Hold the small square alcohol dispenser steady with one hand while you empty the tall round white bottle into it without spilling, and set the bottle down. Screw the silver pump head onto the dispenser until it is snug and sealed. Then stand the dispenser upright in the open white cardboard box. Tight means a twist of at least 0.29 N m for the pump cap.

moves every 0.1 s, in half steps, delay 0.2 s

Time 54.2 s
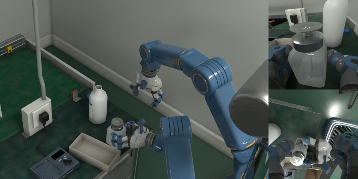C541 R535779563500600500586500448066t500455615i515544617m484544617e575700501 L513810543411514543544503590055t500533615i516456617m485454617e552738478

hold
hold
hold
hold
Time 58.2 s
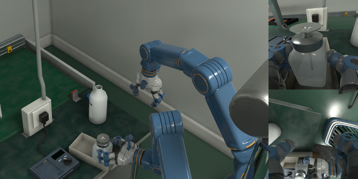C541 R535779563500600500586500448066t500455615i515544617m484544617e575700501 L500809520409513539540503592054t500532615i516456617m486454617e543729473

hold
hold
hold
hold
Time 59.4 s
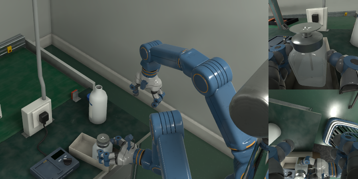C541 R535779563500600500586500448066t500455615i515544617m484544617e575700501 L500809520409513539540503592054t500532615i516456617m486454617e543729473

hold
hold
hold
hold
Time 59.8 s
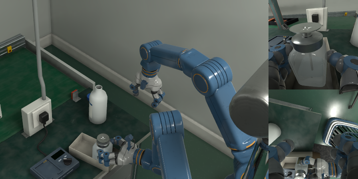C541 R535779563500600500586500448066t500455615i515544617m484544617e575700501 L500809520409513539540503592054t500532615i516456617m486454617e543729473

L500500500500500500500i497518496m499518496
hold
Lt500480491i499518496m499518497
hold
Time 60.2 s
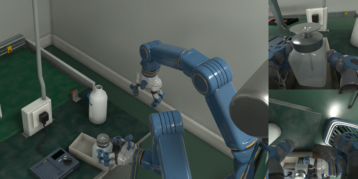C541 R535779563500600500586500448066t500455615i515544617m484544617e575700501 L500809520409513539540503592054t500532615i516456617m486454617e543729473

hold
L500498500500500500500
hold
hold
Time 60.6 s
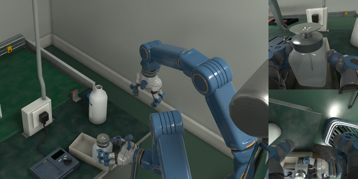C541 R535779563500600500586500448066t500455615i515544617m484544617e575700501 L500809520409513539540504592054t500532615i516456617m485454617e543729473

hold
L500500500t500481492i499517497m500517498
Lt500492497i499510499m500510499
Lt500509501i499500500m500502500
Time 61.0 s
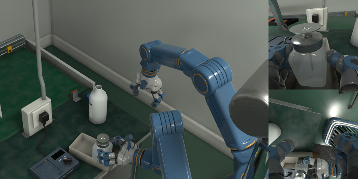C541 R535779563500600500586500448066t500455615i515544617m484544617e575700501 L500809520409513539540504592054t500532615i516456617m485454617e543729473

Lt500517501i499495500m499497500
Lt500517500
Li499495500
Lt500505499i500498500m500498500
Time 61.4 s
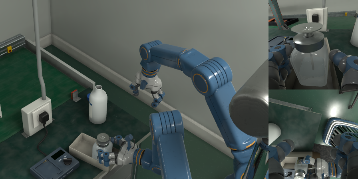C541 R535779563500600500586500448066t500455615i515544617m484544617e575700501 L500809520409513539540504592066t500543616i515455617m485454617e543729473

Lt500501500m500499500
L507498496
L521494490500500497500
L535486484
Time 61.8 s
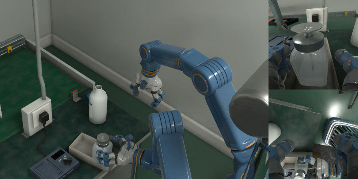C541 R535779563500600500586500448066t500455615i515544617m484544617e575700501 L500809520409513539540504592076t500550616i515452617m485452617e543729473

L548472480
L556462477
L558456476
L551458477
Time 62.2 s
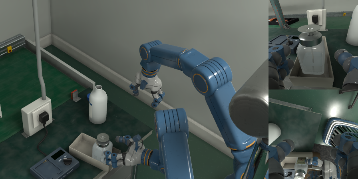C541 R535779563500600500586500448066t500455615i515544617m484544617e575700501 L510803516409514539540503592076t500550616i515452617m485452617e548723471

L539466483
L527476487
L514488494
hold
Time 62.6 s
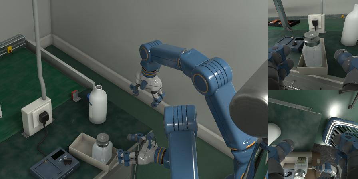C541 R535779563500600500586500448066t500455615i515544617m484544617e575700501 L519796512409515539540503592076t500550616i515452617m485452617e551717468

hold
hold
hold
hold
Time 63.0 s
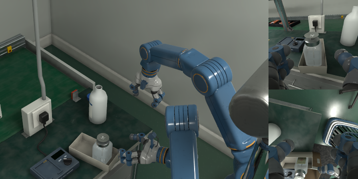C541 R535779563500600500586500448066t500455615i515544617m484544617e575700501 L520796512409514539540503592076t500550616i515452617m485452617e552716467

hold
hold
hold
hold
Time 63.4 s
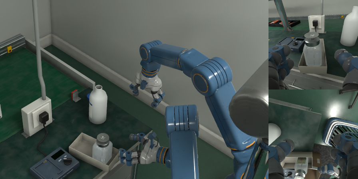C541 R535779563500600500586500448066t500455615i515544617m484544617e575700501 L520796512409514539540503592076t500550616i515452617m485452617e552716467

hold
hold
hold
hold
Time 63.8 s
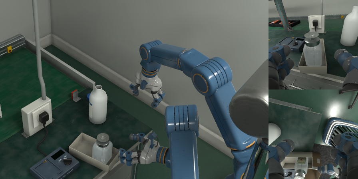C541 R535779563500600500586500448066t500455615i515544617m484544617e575700501 L520796512409514539540503592076t500550616i515452617m485452617e552716467

hold
hold
hold
hold
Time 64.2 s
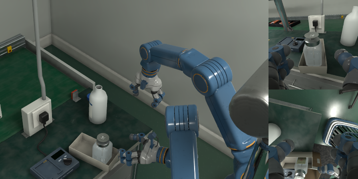C541 R535779563500600500586500448066t500455615i515544617m484544617e575700501 L520796512409514539540503592076t500550616i515452617m485452617e552716467

hold
hold
hold
hold
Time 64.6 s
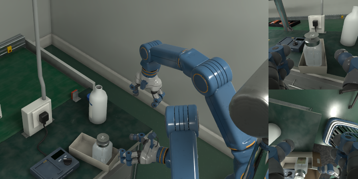C541 R535779563500600500586500448066t500455615i515544617m484544617e575700501 L520796512409514539540503592076t500550616i515452617m485452617e552716467

hold
hold
hold
hold
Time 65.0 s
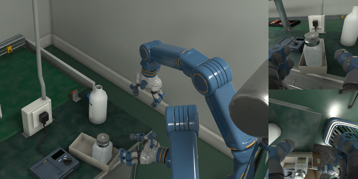C541 R535779563500600500586500448066t500455615i515544617m484544617e575700501 L520796512409514539540503592076t500550616i515452617m485452617e552716467

hold
hold
hold
hold
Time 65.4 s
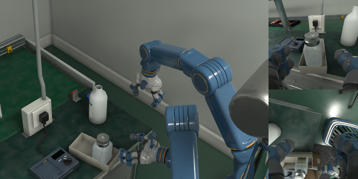C541 R535779563500600500586500448066t500455615i515544617m484544617e575700501 L520796512409514539540503592076t500550616i515452617m485452617e552716467

hold
hold
hold
hold
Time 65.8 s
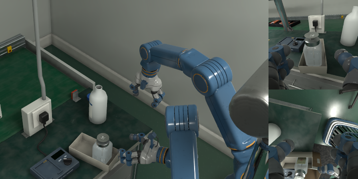C541 R535779563500600500586500448066t500455615i515544617m484544617e575700501 L520796512409514539540503592076t500550616i515452617m485452617e552716467

hold
hold
hold
hold
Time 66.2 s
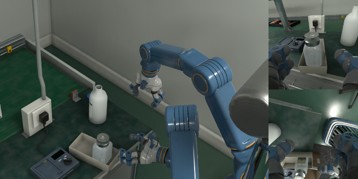C541 R535779563500600500586500448066t500455615i515544617m484544617e575700501 L520796512409514539540503592076t500550616i515452617m485452617e552716467

hold
hold
hold
hold
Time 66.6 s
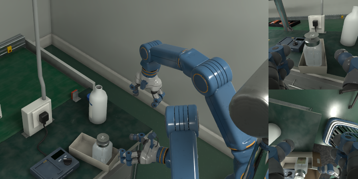C541 R535779563500600500586500448066t500455615i515544617m484544617e575700501 L520796512409514539540503592076t500550616i515452617m485452617e552716467

done
